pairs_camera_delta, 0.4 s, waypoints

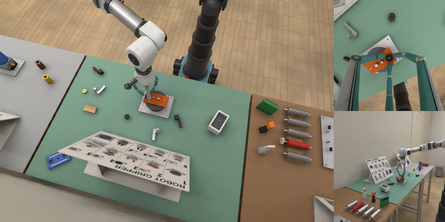R -89 -74 890, -2 39 92, -22 -90 37, 30, tips 0 -21 199, 19 11 199, -18 11 200. Base. Camera 875, 2 -39 -92

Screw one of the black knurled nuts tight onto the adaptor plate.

position x=+0 y=+1 z=+3 rotation rx=+0.4 ry=-7.8 rz=-18.5 grip=-1 thumb thumb_x=+0 thumb_y=+0 thumb_z=+0 index index_x=-1 index_y=+0 index_z=+0 middle middle_x=+0 middle_y=+0 middle_z=+0 | base forward=+0 left=+0 turn_left=+0.0
